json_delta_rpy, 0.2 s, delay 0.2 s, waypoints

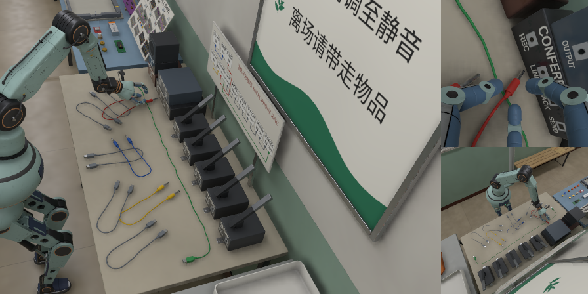R 544 304 42, 79 20 -58, 49 -77 41, 32, tips 0 -24 146, 21 12 147, -21 12 147. Base. Camera 128 -1348 1358, 34 64 -69, 93 -36 13

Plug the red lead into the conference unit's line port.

{"arm": {"position": {"x": -0.1, "y": 0.1, "z": -0.2}, "thumb": {"thumb_x": 0.0, "thumb_y": -0.1, "thumb_z": 0.0}, "index": {"index_x": 0.2, "index_y": 0.0, "index_z": 0.0}, "middle": {"middle_x": -0.1, "middle_y": 0.2, "middle_z": 0.0}}, "base": {"forward": 0.4, "left": -0.3, "turn_left": 0.0}}
